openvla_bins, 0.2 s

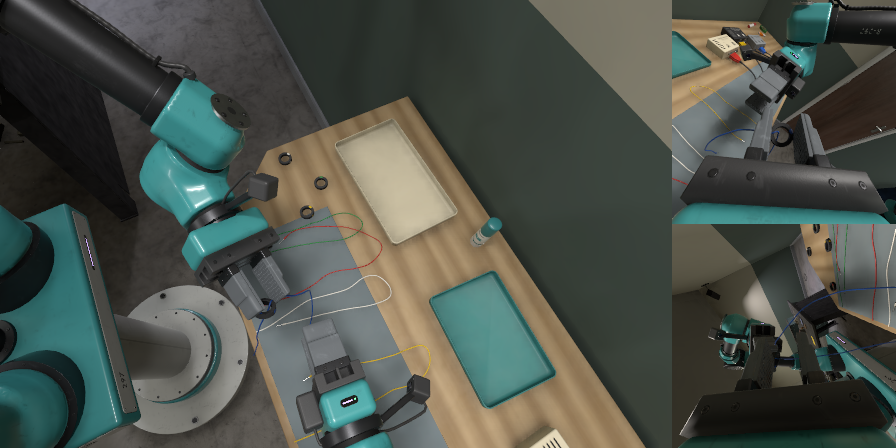R -21 143 458, -35 -77 53, -9 60 80, 31. L -85 88 436, 56 82 -12, -66 35 -66, 28. Camera 686, -1 -37 -93

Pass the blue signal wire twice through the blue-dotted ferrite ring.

130 106 129 116 108 137 84 125 125 119 133 135 125 3
